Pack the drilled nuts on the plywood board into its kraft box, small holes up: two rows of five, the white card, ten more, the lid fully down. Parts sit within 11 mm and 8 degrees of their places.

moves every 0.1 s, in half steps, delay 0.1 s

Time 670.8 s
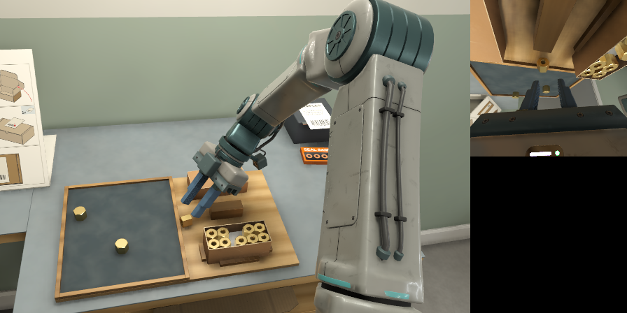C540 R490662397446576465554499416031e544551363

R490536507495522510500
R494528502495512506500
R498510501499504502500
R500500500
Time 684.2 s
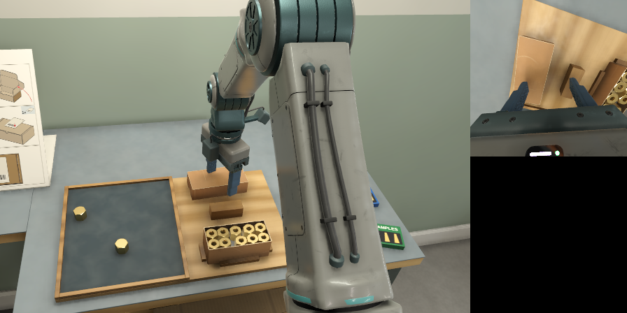C540 R506663420501600500554499416072e519544357

R491502534502536499500
R493502531502532499500
R495500518500520500500
R500500506
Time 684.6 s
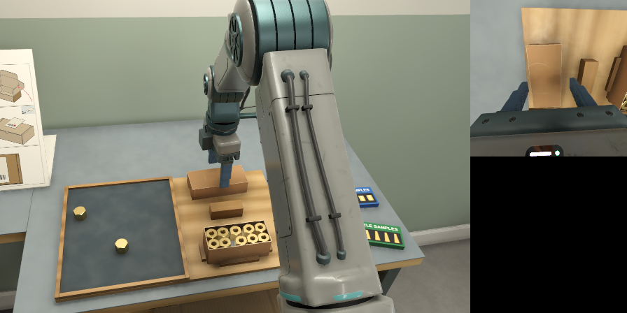C540 R504663428501600500529500404072e514549360

hold
hold
R500516500
R500532500
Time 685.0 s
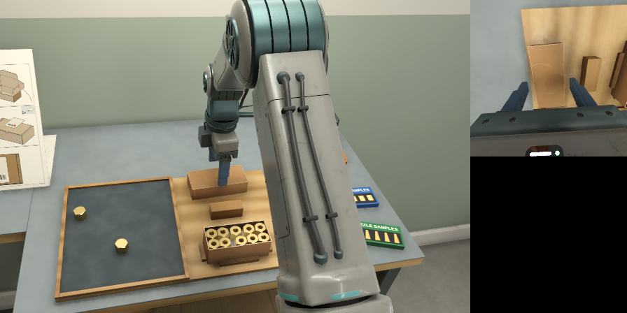C540 R504663428501600500528499404072e514550360

R500538500
R500530500
R502518499
hold
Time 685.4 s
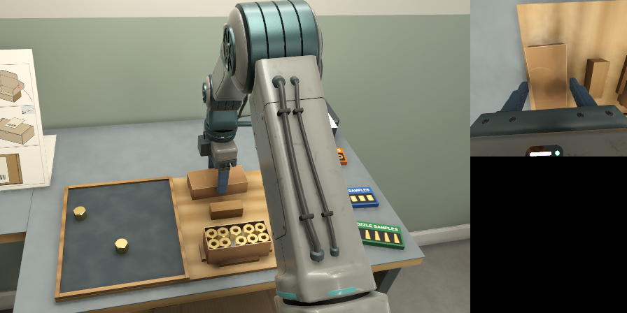C540 R504670428501600500528499404072e514553362

R500500500
hold
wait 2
R500500500501500502483
hold
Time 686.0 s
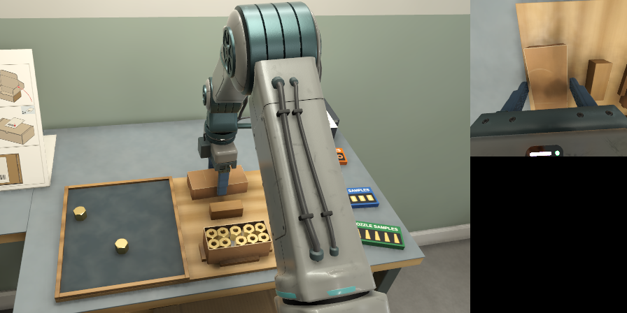C540 R504671428501600500528500404067e514554363

hold
hold
R501488498
R502468493500500500496
R508456470500502500500
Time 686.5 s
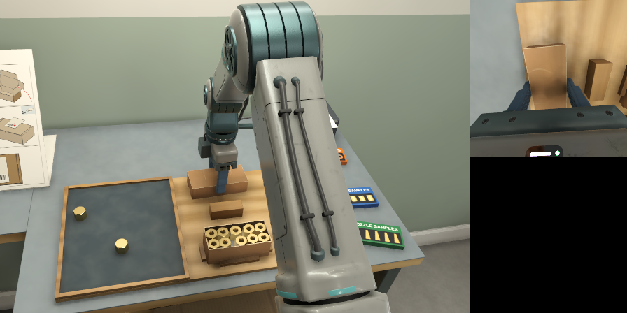C540 R504670428500600500528500404058e514553362

R515460439
R522468414499504498500e517434447
R525474403499504498500e518434442
R527476402500504500500
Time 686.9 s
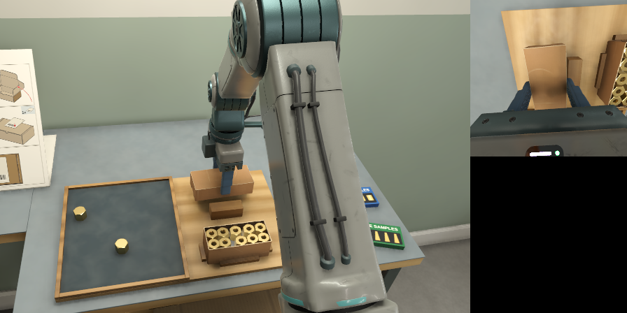C540 R508661415501600501526500403058e517539351

R525476405500504500500
R521480416498504501500
R514486437
R510492464
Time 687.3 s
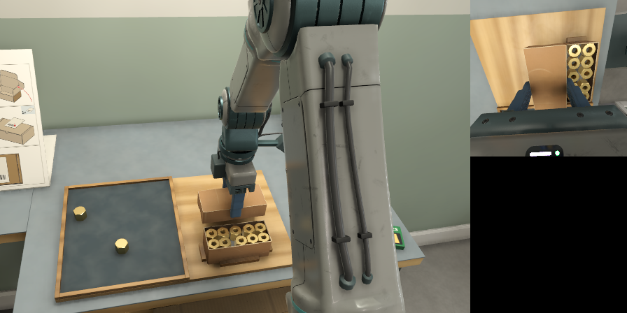C540 R512657398500600501524501403058e520530342

R505496484
hold
R500500500500502500500
hold
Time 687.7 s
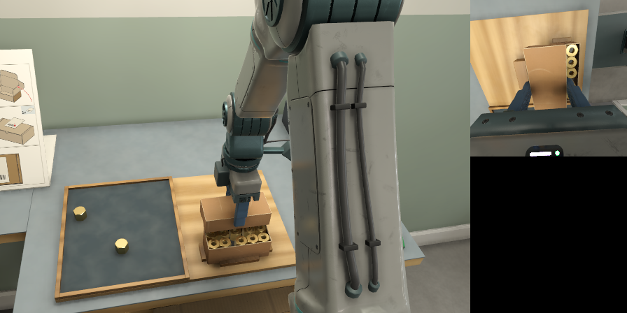C540 R513656393500600500523500403058e520528339

hold
R507498483488500502500
R513496469476500505500
R513502469477500507500
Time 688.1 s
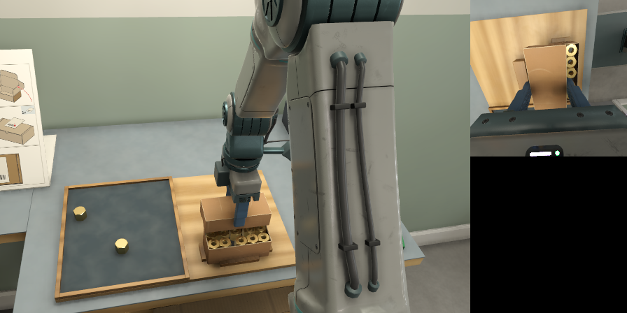C540 R514656390499600495522495403058e522528339

R508508477485500505500
R502510485492500500500
R499508490
R498506492
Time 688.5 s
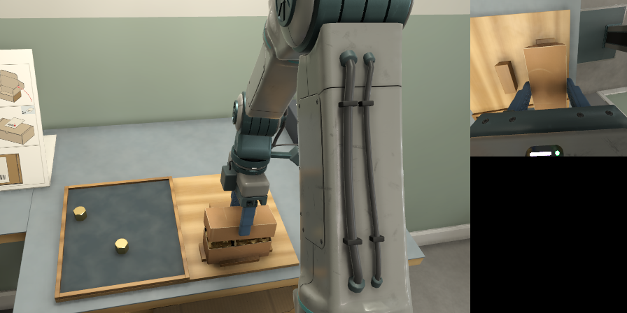C540 R515657386497599485522486404058e524529341

R496504495
R497502497502500499500
hold
hold
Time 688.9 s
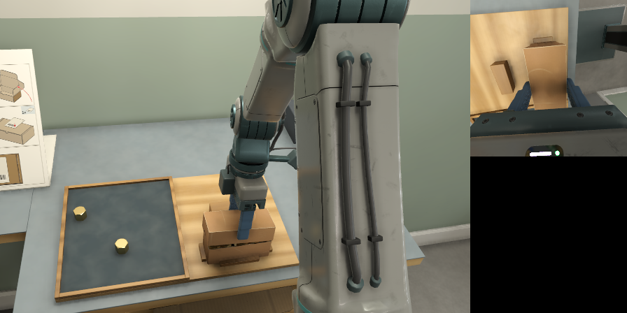C540 R515658385497599486522487403058e523529341

hold
R500502500504500501500
R499504498510500499500
R501506496516500497500
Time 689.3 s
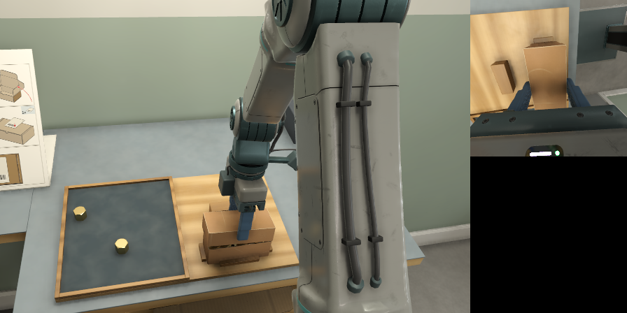C540 R515658385497599488522489403058e523529341

R499508496518500497500
R499510496514500498500
R499510498510500497500
R500510500506500498500
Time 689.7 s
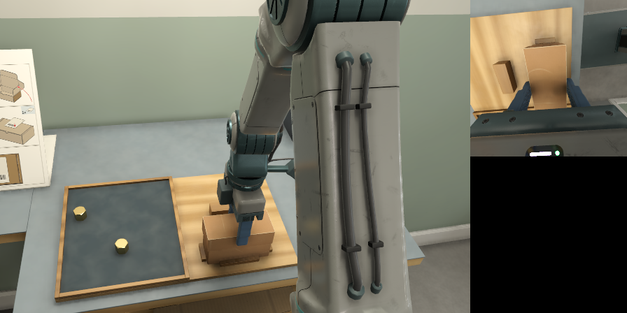C540 R515660384499600498522499403058e521527338

R500510500
R501512502
R502512499
R500512500
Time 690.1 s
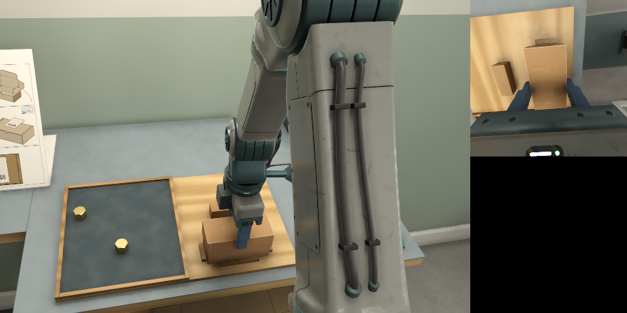C540 R515662384500600500523500403058e520528339

R500512500
R500512500
R501510502
R500510500
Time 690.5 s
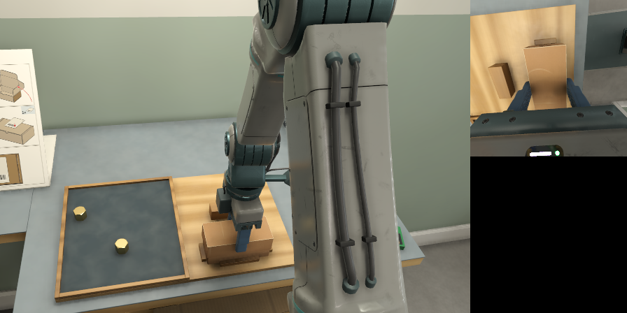C540 R515665384500600500523500403058e520530341

R500512500
R500512500
R500512500
R500508500
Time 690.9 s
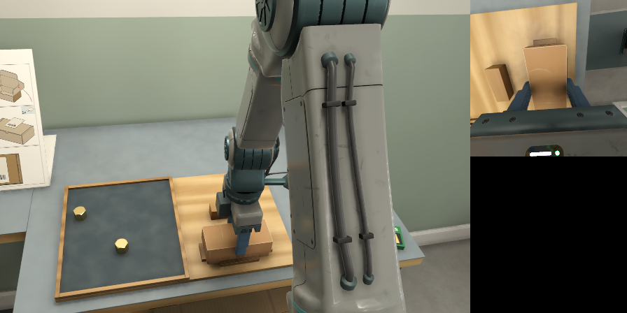C540 R515667384500600500523500403058e520531342

R500508500
hold
hold
R500500500
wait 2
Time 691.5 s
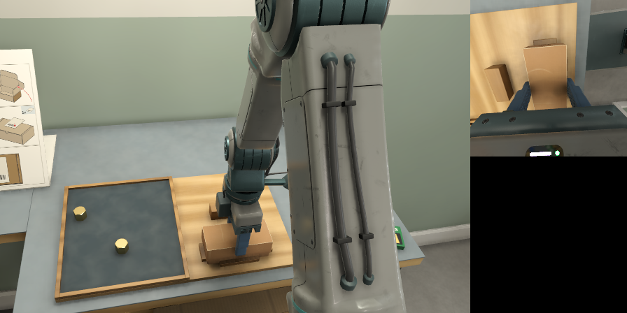C540 R515667384500600500523500403059e520531342

R500502500500500500504
R500500500
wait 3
R500500500500500500517
hold
hold
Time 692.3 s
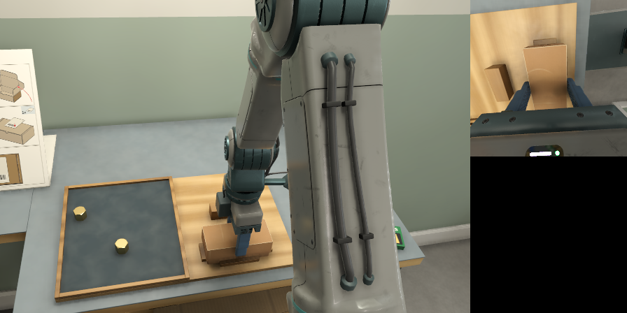C540 R515667384500600500523500403076e520531342

hold
R500496500
R500482500
R500464500
R502440499
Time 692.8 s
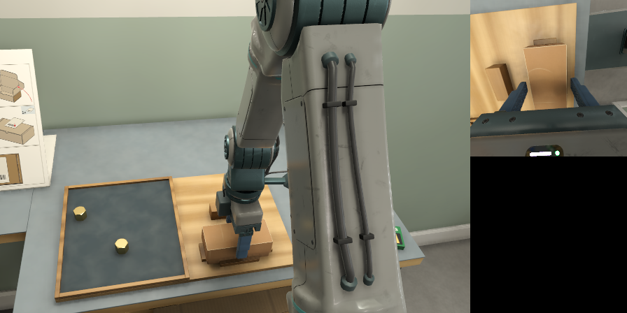C540 R515666384500600500523500403076e520530341

R501422502
R500414500
R500418500
R500436500
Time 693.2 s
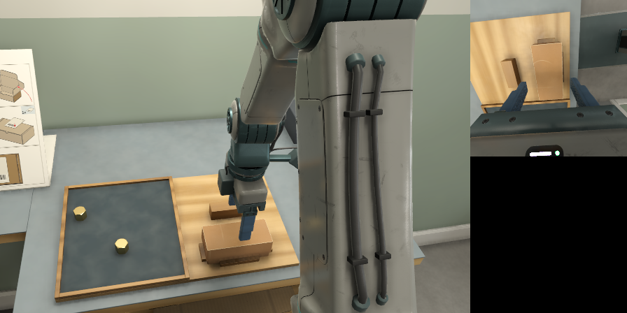C540 R515649384500600500522500403076e522521327

R500456500
R500478500
R500492500
hold
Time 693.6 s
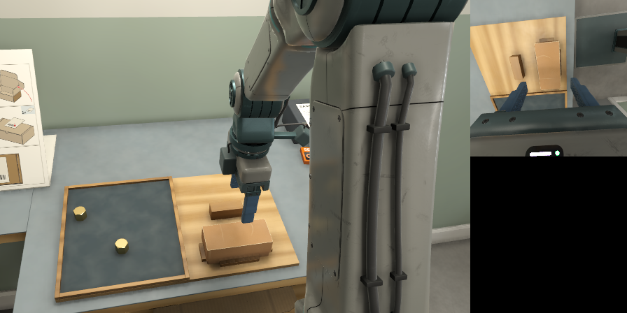C540 R515641384500600500522500403076e523519323

hold
hold
hold
hold
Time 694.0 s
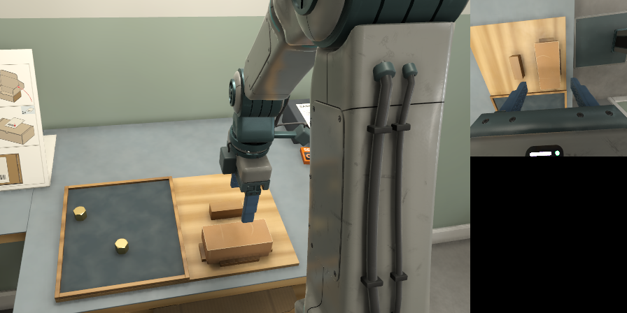C540 R515641384500600500522500403076e523519323

hold
hold
hold
hold
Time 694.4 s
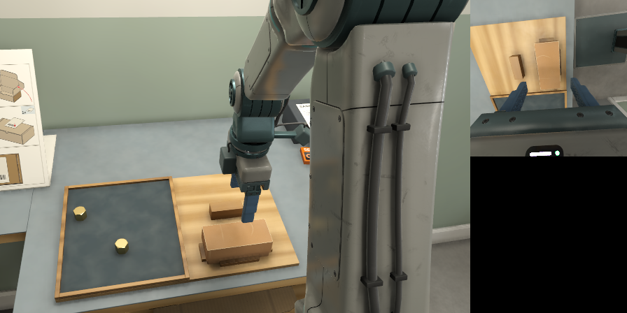C540 R515641384500600500522500403076e523519323

done
